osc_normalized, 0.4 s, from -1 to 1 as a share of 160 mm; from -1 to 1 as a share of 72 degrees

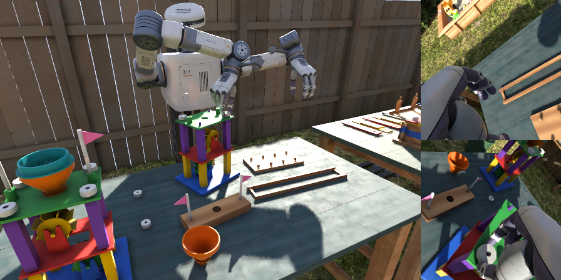R 477 -13 273, 0 1 -100, 50 -87 0, 13, tips 14 27 124, 15 65 125, 6 45 63, -10 42 56, -22 42 51. L 480 320 302, 0 0 -100, -100 0 0, 60, tips 15 -9 124, 24 -84 125, 6 -84 125, -10 -40 66, -22 -40 59. Base. Camera 1243 -389 529, -85 34 -40, 39 92 -4

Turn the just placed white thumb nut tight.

[0.000, 0.004, 0.006, 0.002, -0.004, -0.320, 1.00, 0.000, 0.000, 0.000, 0.000, 0.000, 0.000, 0.000, 0.000, 0.000, 0.000, 0.000, 0.000, 0.000, 0.000, 0.000, 0.000, 0.000, 0.000, 0.000, 0.000, 0.000, -0.25, 0.000, 0.000, 0.000, 0.000, 0.000, 0.000, 0.000, 0.000, 0.000, 0.000, 0.000, 0.000, 0.000, 0.000, 0.000, 0.000, 0.000, 0.000]
